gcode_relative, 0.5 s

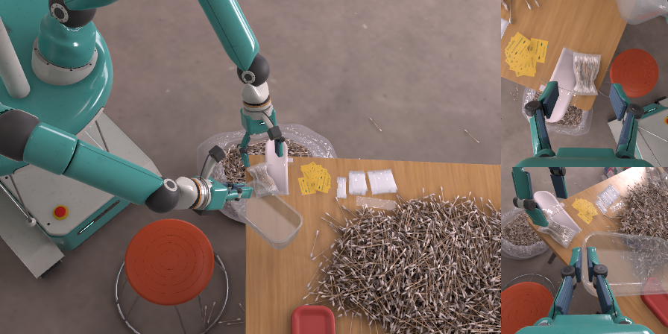R 647 191 129, 29 75 -59, 90 0 44, 7. L 602 307 78, 45 -21 -87, -41 -91 0, 74. Camera 966 -267 1394, -25 36 -90, 70 70 9

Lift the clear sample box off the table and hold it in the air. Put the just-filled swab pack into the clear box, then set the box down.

T1 G91 G1 X0.6 Y-0.5 Z0.3 A0.0 B0.0 C0.0 S0.0
T2 G91 G1 X7.5 Y-4.6 Z-5.1 A0.0 B0.0 C-2.0 S73.6
